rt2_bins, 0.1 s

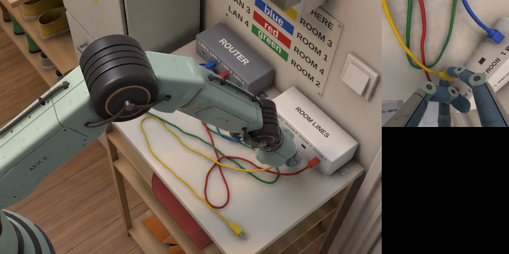R 638 -21 44, 40 8 -91, 90 17 41, 21, tips 0 28 102, 13 4 148, -13 5 148. Base. Camera 156 -559 1149, 24 53 -82, 91 -42 0

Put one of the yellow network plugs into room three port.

0 130 129 128 128 128 128 244 128 128 128 128 128 128 128 128 128 128 128 128
